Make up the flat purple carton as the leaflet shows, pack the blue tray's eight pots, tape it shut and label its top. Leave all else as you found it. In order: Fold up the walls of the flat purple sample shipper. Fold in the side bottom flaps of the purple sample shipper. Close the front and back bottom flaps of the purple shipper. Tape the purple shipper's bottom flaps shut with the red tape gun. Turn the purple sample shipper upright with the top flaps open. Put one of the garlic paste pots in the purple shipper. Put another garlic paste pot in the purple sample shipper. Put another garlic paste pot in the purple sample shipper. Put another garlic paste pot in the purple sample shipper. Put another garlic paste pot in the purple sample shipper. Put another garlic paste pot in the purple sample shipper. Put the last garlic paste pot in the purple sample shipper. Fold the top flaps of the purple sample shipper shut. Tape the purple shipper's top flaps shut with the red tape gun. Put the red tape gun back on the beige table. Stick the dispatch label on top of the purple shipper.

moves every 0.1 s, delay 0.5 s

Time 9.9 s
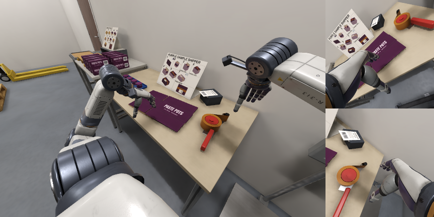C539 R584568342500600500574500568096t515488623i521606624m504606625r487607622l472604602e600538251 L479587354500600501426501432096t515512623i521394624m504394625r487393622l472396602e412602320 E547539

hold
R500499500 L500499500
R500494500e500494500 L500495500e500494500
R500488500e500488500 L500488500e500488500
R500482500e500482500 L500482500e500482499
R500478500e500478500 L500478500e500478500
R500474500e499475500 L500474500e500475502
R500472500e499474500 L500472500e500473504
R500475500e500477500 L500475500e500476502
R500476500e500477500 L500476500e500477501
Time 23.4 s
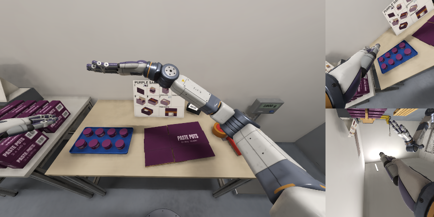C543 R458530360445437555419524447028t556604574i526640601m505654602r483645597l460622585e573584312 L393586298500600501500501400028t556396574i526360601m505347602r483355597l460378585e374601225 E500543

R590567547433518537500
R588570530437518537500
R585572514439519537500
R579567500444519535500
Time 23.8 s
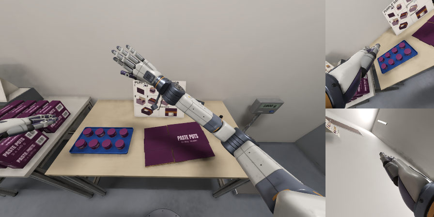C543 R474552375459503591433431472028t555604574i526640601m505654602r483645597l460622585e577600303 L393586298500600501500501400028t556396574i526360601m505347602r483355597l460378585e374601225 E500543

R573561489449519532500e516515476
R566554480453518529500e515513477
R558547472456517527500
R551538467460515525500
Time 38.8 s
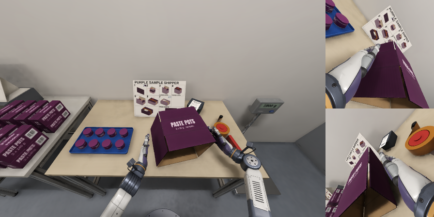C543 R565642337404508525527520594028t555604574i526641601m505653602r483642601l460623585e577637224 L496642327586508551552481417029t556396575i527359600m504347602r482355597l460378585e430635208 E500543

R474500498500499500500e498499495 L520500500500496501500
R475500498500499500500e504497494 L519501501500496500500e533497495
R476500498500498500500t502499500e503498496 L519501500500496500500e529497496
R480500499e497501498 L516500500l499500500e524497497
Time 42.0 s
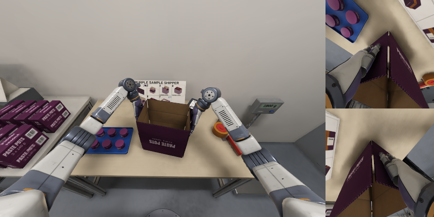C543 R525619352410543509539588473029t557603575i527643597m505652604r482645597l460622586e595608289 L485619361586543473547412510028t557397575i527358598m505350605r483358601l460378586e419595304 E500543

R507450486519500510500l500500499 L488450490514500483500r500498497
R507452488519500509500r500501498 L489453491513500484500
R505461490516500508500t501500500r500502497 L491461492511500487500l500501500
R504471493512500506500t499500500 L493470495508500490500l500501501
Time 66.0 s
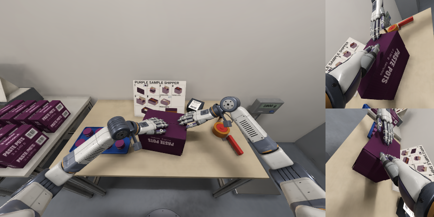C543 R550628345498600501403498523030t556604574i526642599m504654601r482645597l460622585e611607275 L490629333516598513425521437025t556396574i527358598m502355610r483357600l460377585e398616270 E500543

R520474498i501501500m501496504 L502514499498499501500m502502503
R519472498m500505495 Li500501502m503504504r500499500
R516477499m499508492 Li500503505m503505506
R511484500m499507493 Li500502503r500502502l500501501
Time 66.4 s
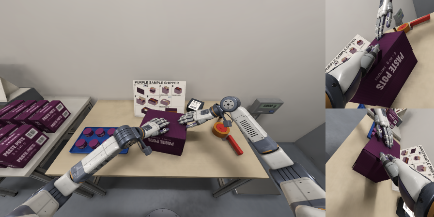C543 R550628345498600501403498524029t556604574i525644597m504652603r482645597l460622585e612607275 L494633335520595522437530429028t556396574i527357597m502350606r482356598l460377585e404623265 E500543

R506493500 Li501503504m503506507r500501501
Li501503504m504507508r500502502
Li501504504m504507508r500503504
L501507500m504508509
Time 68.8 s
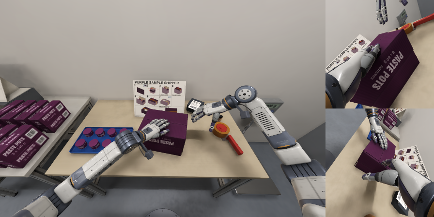C543 R560614344500600500403500524084t549516624i521614621m504617623r486619617l468612597e617600275 L495635335522594526440534428030t556396574i527357598m504347602r483356597l460378585e404625261 E500543

R513503499507498500500t500518502i500484501m500488500r500488500l501491505 Lm504511510
R527505497514495500500m500488500r500489500 Li499502502m504509509
R542509493522493500500t500512500i500489500m500488500r500489500l500491504 Li499503503m504508508
R552512491527491500500t500510500i500488500m500488500r500489500l500491503 Lr500503504
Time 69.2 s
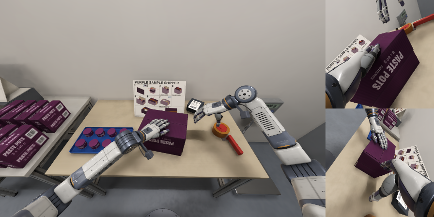C543 R560614344500600500403500524096t515489623i521606624m504606625r487608622l471604602e617600275 L495635335522594527440535428030t556396574i527357598m505346602r482356598l460378585e404625261 E500543

R556517491530490500500t500511500i500488500m500488500r500489500l500491502e527491432
R554521493529490500500t500505500i500494500m500488500r500489500l500487501e515497436 Li499502502
R551528494526491499500t500503500i500496500m500495500r500495500l500495500e501510447 Lr500502503
R549535494523492499500t500502500m500495500r500495500l500496500 Lr500501502
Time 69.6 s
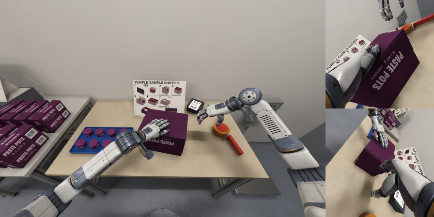C543 R565615343500600510402498521075t515503625i521591625m504596625r487596622l472597606e621600270 L495635335522594527439535428030t556396574i527357598m505347602r482356598l460378585e404625261 E500543

R547542494520493499500r500496500l500498500
R544545495518494499500t500503500i500498500m500498500 Lm503509509r499503503
R541545496517495499500t501510498i500494499m500497499 Lr500504505
R537542497516495499500t500501500i500499500m500500499 Lr500504504
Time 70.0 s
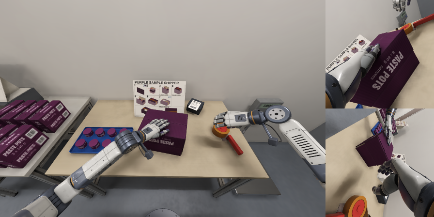C543 R586620341496588547400492506050t515515625i521579625m504581625r488583622l472584609e630598245 L495635335522594527440535428030t556396574i527357597m505347602r482356598l460378585e404625261 E500543

R531535498514495499500i500502500m500501500 Lr500503503
R524528499511496499500m500501501 Lr500503503
R515518499506498499500t500498500i500501500 Lr500501501
hold
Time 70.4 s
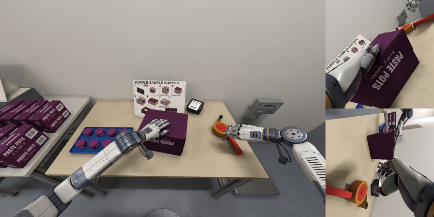C543 R605635339490570570400493494045t515517625i521576625m504576625r488577622l472579609e625608231 L495635335522594526440534428030t556396574i527356596m505346602r482355598l460378585e404625261 E500543

R501502501500500500500 Li500503504
hold
hold
hold
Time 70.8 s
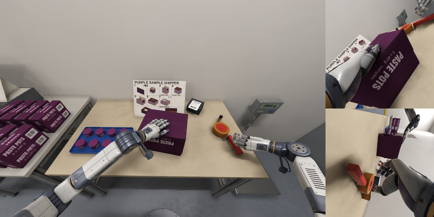C543 R618649338485555582401495486043t515518625i521576625m504576625r488577622l472579609e618615231 L495635335522594527439535428030t556396574i527357596m505347602r482355598l460378585e404625261 E500543

R501501501 Li499502503
R501505501t500503500i500499500m500499500r500497500l500497500
R502515502t501510498i500496499m500497499 Li499502502r500502502
R502523503t500504500i500499500m500499500 Lm503509510
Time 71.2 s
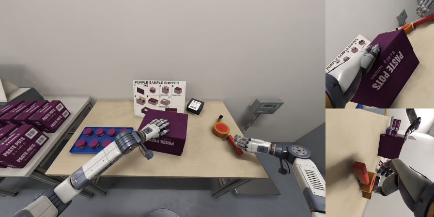C543 R620650338485553583401496485043t515517624i521576625m504576626r488577622l472579609e617616232 L495635335522594526439534428030t556396574i527356597m505346601r482355597l460378585e404625261 E500543

R502527503t500509498i500495499m500497499 Li500503503
R502525502t499500500i500500501m500499500 Li500502502
R503522502t500496501 Li500501501m503508508
R502517502t500500501i500497500m500496500r500494500l500495500
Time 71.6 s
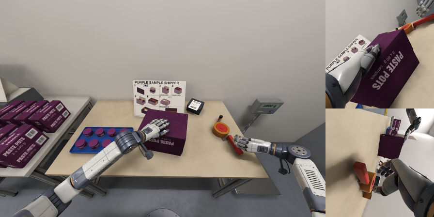C543 R620651338485553583401496485043t515518624i521576625m504576626r488576622l472578609e617616232 L495635335522594526439534428030t556396574i527356597m505346601r482355597l460378585e404625261 E500543

R501510501i500495500 Li500501500
Rt500504500i500495500m500496500r500494500l500496500 Li500501500m503509509
Rt500504500i500496500m500501500r500494500l500495500 Li500501500
Ri500495500r500494500l500495500 Li500501499
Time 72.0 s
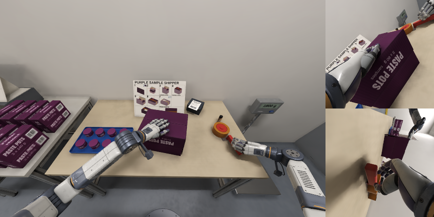C543 R620660338485553583401495485031t515527623i521572625m504573625r488574622l472576609e615618235 L495635335522594527440535428029t556396574i527358598m505347602r482355598l460378585e404625261 E500543

Rt500503500i500499500r500494500l500495500 Li500500498m502509508
Rt500504500i500501500r500494500l500494500 Li500499497r500501501
Rr500494500l500494500 Li500498496
Rt500504500r500494500l501494500 Li500498495m502510510
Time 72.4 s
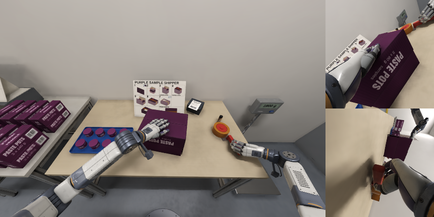C543 R621665338485553583401495485028t515526624i521569626m504570625r488568622l472571609e614619237 L495635335522594526440535428030t556396574i527357598m505347602r482355598l460378585e404625261 E500543

Rt500504500r500494500l501494500 Li500497495
Rt500503499i500497499r500502500l500501500 Li500498495
Rt501517494i500489497m500496499r500509499l500507500 Li500499496
Rt503529487i499483495m500492498 Li500501502l500501501
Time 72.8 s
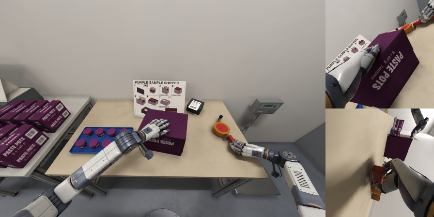C543 R621665338485553583401496485024t515530624i521567626m504571625r488560622l472565609e614619237 L495635335522594526439534428030t556396574i527357598m504347601r482355597l460378585e404625261 E500543

Rt504533483i499480493m500491497r500506500 Li500503506r500502503l500501502
R500492502497500499500t504532484i499478492m500491497r500501500l500501500e507493497 Lm502511511
R500474504492500498500t504530485 Lm502511512
R500457507486499496500i499477492l500499500 Li500503504r500501501l501500500
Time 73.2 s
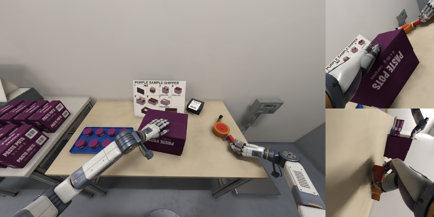C543 R621665338485553583401496485021t515533624i521568625m504571625r488554622l473558610e614619237 L495635335522594526439534428032t556396574i527353592m504346601r482355597l460377585e404625261 E500543

R499447508481499495500
R499443510480499495500m500488496
R498444512481498496500 Li500504504r500502502
R498446514482498497500 Li500504505l499500500
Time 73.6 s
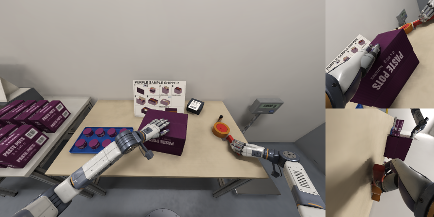C543 R621664338485554583401496485016t515537623i521567625m504569624r488563621l472566610e615618236 L495635335522594526439534428031t556396574i527354594m504346601r482355597l460377585e404625261 E500543

R498452514484499497500t509529486m500487495
R498457514486499498500 Li500504505
R498464514488500498500 Li500503503
R498471514489500499500
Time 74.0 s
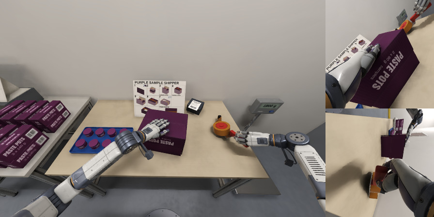C543 R620645340489573568401499485016t512538623i522567625m504571626r488563621l472565610e625607239 L495635335522594527439534428031t556396574i527355595m504346602r482355597l461377585e404625261 E500543

R498477513490500499500 Li500504504
R498482513491500499500 Li500505505
R498486512492500499500
R498488512493500499500 Li500505506
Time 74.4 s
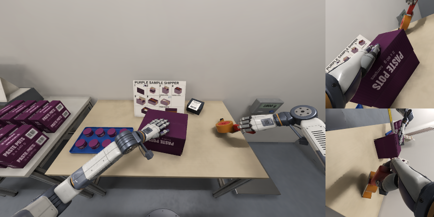C543 R619626345492587548402500482016t514537623i522567625m504571626r488563621l472565610e631594252 L495635335522594527439535428031t556396574i527355595m504347602r482355598l460377585e404625261 E500543

R498489512493500499500 Li500505506
R497488509494501499500e496488519
R493487505496501500500e501488508
R488484500497502502500e504490500
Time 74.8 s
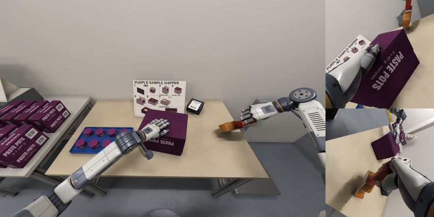C543 R619616349494594535402500482016t516537623i522567625m504569625r488563621l472565610e629589265 L495635335522594527439535428030t556396574i527356595m504347602r482355598l460377585e404625261 E500543

R482480497497503503500e503494500 Li500505505m502510510r500501501
R476473496496504504500e503493501
R470466496495504505500e504488502
R464459495493505506500e502487505
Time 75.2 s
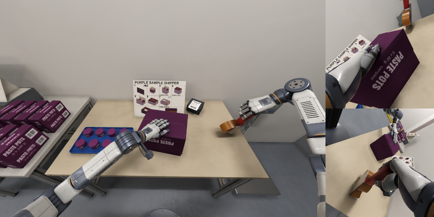C543 R618612353496597525402500483016t517537623i522567625m503569625r488563621l472565610e626585274 L495635335522594527440535428030t556396574i527356597m504347602r482355598l460377585e404625261 E500543

R458452494492506506500e498489510 Lm502510509
R454449494491507507500t502530486m501490496e498486510
R453447494491507508500e497484512
R453448493491507508500e494486515 Lm502511510
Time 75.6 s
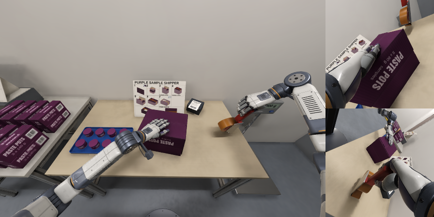C543 R611604352494598520401496487016t517537623i522567625m503569625r488563621l472565610e627582275 L495635335522594527440535428030t556396574i527357597m504347602r482355598l460377585e404625261 E500543

R454449493491507507500e490488519
R453451495491507507500e487489521 Lm502512511
R450454497492506507500e484488524
R446460499493505506500e481487526
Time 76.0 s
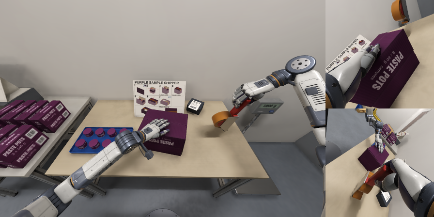C543 R594586349488599510401488495016t517537623i522567625m504568625r488563621l472565610e627577278 L495635335522594527440535428030t556396574i527357597m504347602r482355597l460377585e404625261 E500543

R444466502494505504500
R441471505496504503500 Lm502512511
R439477507497503503500
R436483510498502502500 Lm502512512
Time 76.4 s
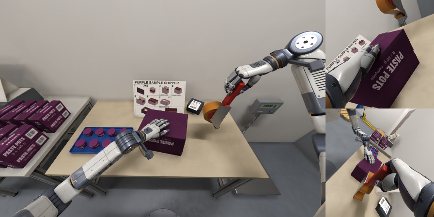C543 R575565345479598499402479507016t517537623i522567626m504568625r488563621l472565610e624571285 L495635335522594527439534428029t556396574i527357597m504347602r482355598l460377585e404625261 E500543

R433488512499501501500t502529486 Lm502511512
R431492514500500500500 Lm502512512r501500501
R431494515500500500500e456486525 Lm502510511
R432496515500500500500e455484522 Li500503504m502510510
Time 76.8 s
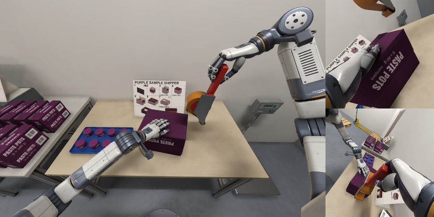C543 R552550345474596492404475516016t517537623i522567626m504568625r488563621l472565610e614566296 L495635335522594527439535428029t556396574i527357597m504347602r482355598l460377585e404625261 E500543

R431497515500500500500e452485519 Lr500500499
R431499515e449485516 Lm502509510r500501500e502498505
R431500516501501500500 Lm502510510r500501501
R431501516501501499500 Li499502503r499500499
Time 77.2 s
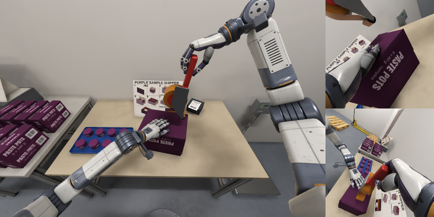C543 R525545349473596490405475517016t517537623i522567626m504568625r488563621l472565610e599561308 L495635335522594527439535428029t556396574i527357597m504347602r482355598l460377585e404625261 E500543

R434504515 Lm502513512
R439510514500500500500t501529486m501490495 Lm502510510
R447518512500500500500e456491499 Lm502509509r500500498
R456527511500500499500e468491497 Li500503503r500499498
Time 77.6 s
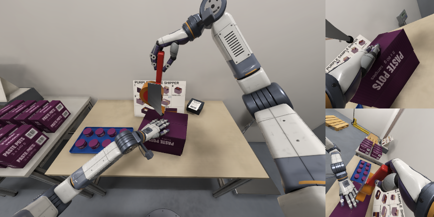C543 R497544354475596489404477517016t517537623i522567626m504568625r488563621l472565610e579555316 L495635335522594527439535428030t556396574i527357598m505346602r483355598l460377585e404625261 E500543

R466535510e481495498 Li500502502r499499497
R476540508501500500500e490499500 Lr499499497
R485542506501501500500e499504501 Li500502502r499498496
R493541505500501499500e504506501 Lr499498495e501499506
